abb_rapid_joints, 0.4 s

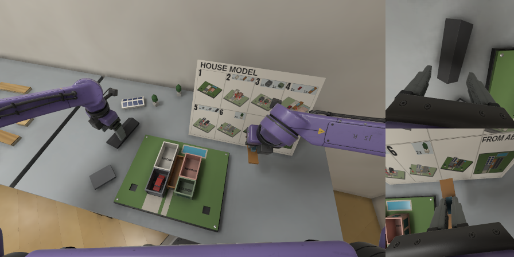R joints 110 67 67 139 45 93 54, 409 -210 932, 32 -4 -95, -14 -99 -1, 13. L joints 111 54 51 98 -58 -79 -148, 517 298 861, 0 1 -100, -48 -88 -1, 76. Torso joints 730. Base. Head -1 55. Camera 123 -2 1435, 57 -1 -82, -3 -100 0
T_ROB_R: MoveAbsJ [109.9,67.4,66.6,139.2,44.9,92.6,54.5], vmax, fine, tool0;
T_ROB_R: g_MoveTo 13.1;
T_ROB_L: MoveAbsJ [110.7,53.5,51.1,97.9,-57.9,-79.3,-147.9], vmax, fine, tool0;
T_ROB_L: g_MoveTo 76.2;
Set_torso [730.2];
Set_base [0.0,0.0,0.0];
Set_head [-1.4,54.9];

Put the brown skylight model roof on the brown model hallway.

T_ROB_R: MoveAbsJ [105.2,42.3,73.8,139.6,44.6,97.2,80.2], vmax, fine, tool0;
T_ROB_R: g_MoveTo 8.1;
T_ROB_L: MoveAbsJ [110.7,53.6,51.1,97.9,-57.9,-79.3,-148.0], vmax, fine, tool0;
Set_base [0.1,0.0,0.0];
